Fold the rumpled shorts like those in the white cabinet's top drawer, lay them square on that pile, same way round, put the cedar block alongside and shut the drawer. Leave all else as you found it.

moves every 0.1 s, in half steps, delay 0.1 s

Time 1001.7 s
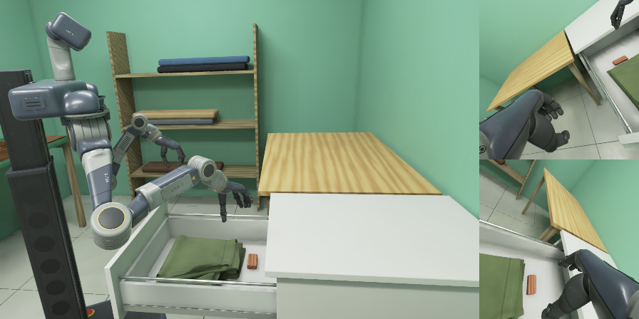C518 R490627501514599501560491580090t515493624i520596627m504600626r488600622l472600604e419595422 L421612592505600501401505485031t515476624i521430625m504430625r487429622l472427609e347623578

Re478558554
R497498501e478556559
Re481550561
Re484544560
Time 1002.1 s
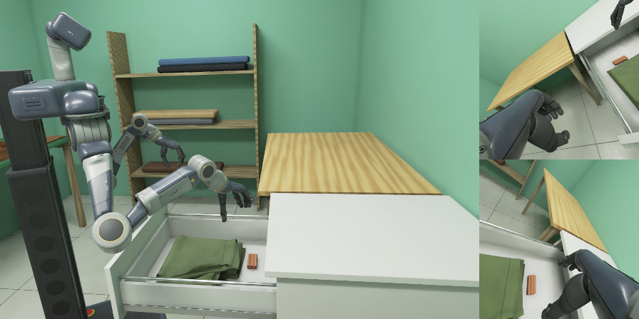C518 R490627502514599501560491580090t515493624i520596627m504600626r488600622l472600604e414606432 L421612592505600501401505485031t515476624i521430625m504430625r487429622l472427609e347623578

Re485538558
Re488532557
Re489526556
Re491520552
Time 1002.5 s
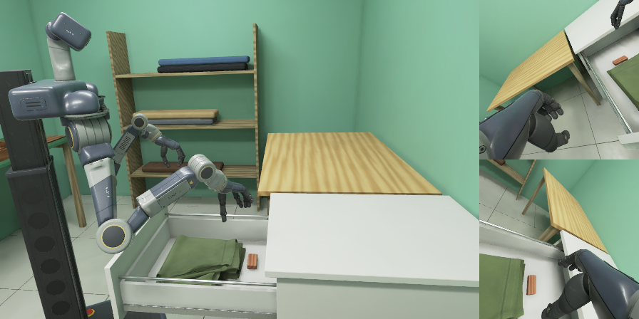C518 R490627502514599501560491580090t515493624i520596627m504600626r488600622l472600604e410616448 L421612592505600501401505484031t515476624i521430625m504430625r487429622l472427609e347623578

Re493518549
Re495514545
Re495512541
Re497508537
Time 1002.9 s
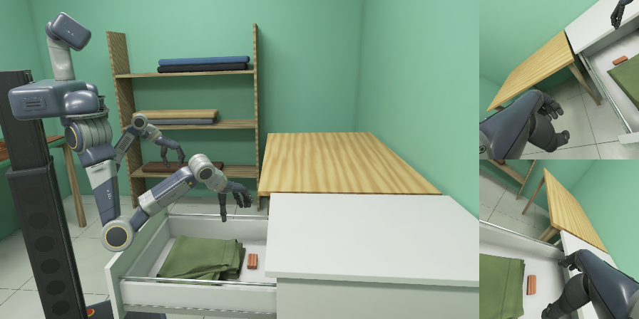C518 R490627502514599501560491580090t515493624i520596627m504600626r488600622l472600604e409619456 L421612592505600501401505484031t515476624i521430625m504430625r487429622l472427609e347623578

Re498508536
Re499506534
Ri501507498l500495503e498504531
R492496498t500509500i501499499m500492500r500492500l500478505
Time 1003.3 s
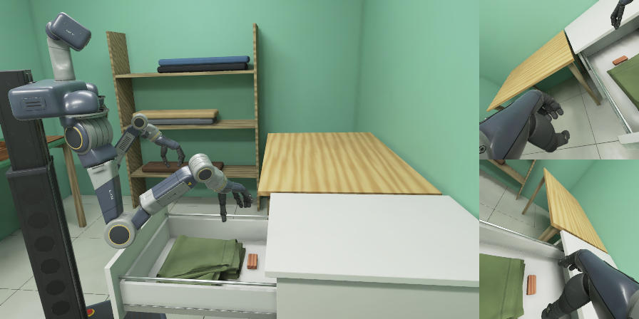C518 R490627502514599501560491580090t515493624i520596627m504600626r488600622l472600604e408621464 L421612592505600501401505484031t515476624i521430625m504430625r487429622l472427609e347623578

R482494494503502499500t500511500i500495499m500489500r500489500l500483505
R472488488506506497500t500510500m500489500r500489500l500495502
R461484484507506495500t500509500m500488500r500489500l500497500
R448482482509508496500t500510500i500495499m500488500r500489500l500490499
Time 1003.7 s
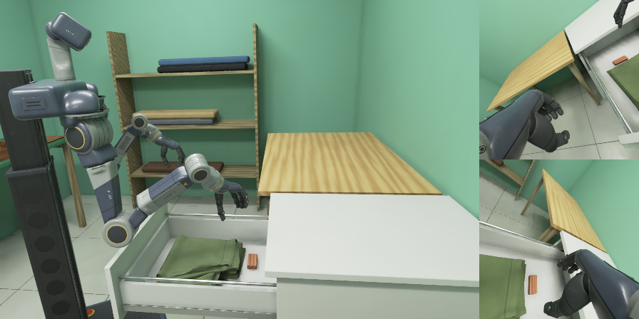C518 R486625500516599504562487578070t515504625i521591626m504589626r488589622l472586610e401622468 L421612592505600501401505485031t515476624i521430625m504430625r487429622l472427609e347623578

R437480477510510494500t500510499i500492499m500488499r500489500l500490499
R432480474513512494500t500509499i500491499m500487499r500488500l500490499
R430482473513512494500t500510500i500490500m500488500r500488499l500487500
R429486475513512494500t500510500i500488500m500488500r500487499l500487500
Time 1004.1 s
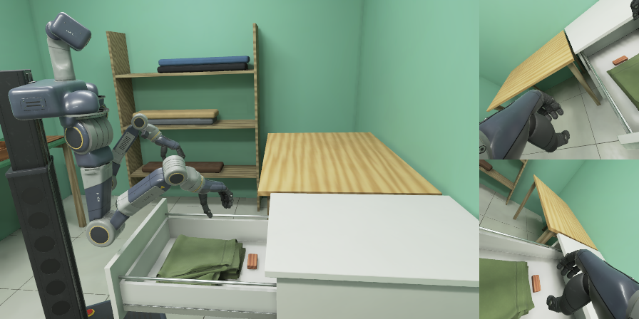C518 R472621495521597511567478571046t515516624i521583625m504573625r488574622l472572609e384623475 L421612592505600501401505484031t515476624i521430625m504430625r487429622l472427609e347623578

R427492474513510494500t500510500i500488500m500488500r500487500l500495500
R428496472512510495500t500510500i500488500m500492500r500490500l500496500
R428500472510508494500t500510500i500488500m500495500r500495500
R428502472508506493500t500509500i500488500m500497500r500498500
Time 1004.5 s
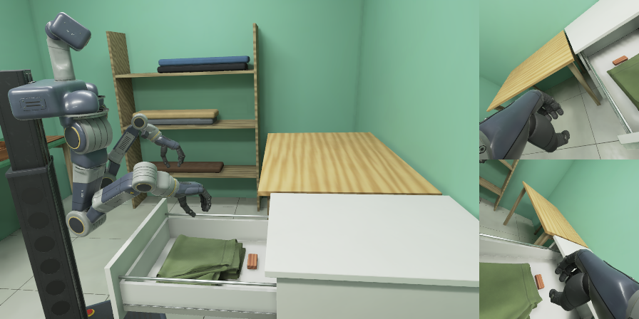C518 R457619490527595518571468563020t515528624i521568626m504560625r488559622l472562609e364617488 L421612592505600501401505484031t515476624i521430625m504430625r487429622l472427609e347623578

R428504472508506493500t501504499i500498499m500497499r500499500
R428506472508506493500t501513495i500494497m500495498e457450579
R428510472508506493500t500503499i500497499m500499499e468450572
R428512472508506493500t501509497i500492499m500498499e474454557
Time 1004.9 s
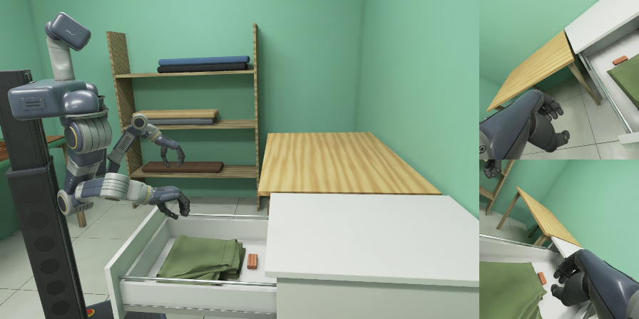C518 R442620484534592522572460557002t516540622i521559624m504556624r488558622l472560609e354606504 L421612592505600501401505485031t515476624i521430625m504430625r487429622l472427609e347623578

R429514471508506493500t502514495i500490498m500497499
R435514472508506493500t502518492i500490496m500495498
R446514478507504495500t499494502i500503501m500502501
R459514483506504497500t500492503i500502501m500503502
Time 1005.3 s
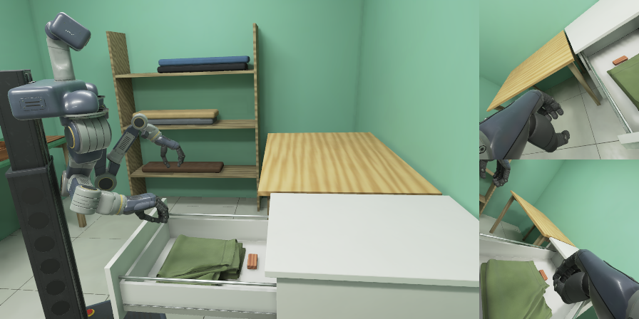C518 R429622479539588525572453551000t516546620i521555624m504553623r488558622l472560609e352600512 L421612592505600501401505484031t515476624i521430625m504430625r487429622l472427609e347623578

R469512486504502498500t500491503i500502501e494492503
R480506491t500500501i500499500e490496497
R491502495503500499500t500497502i500501501m500501501e495498497
Rm500501500e498500499
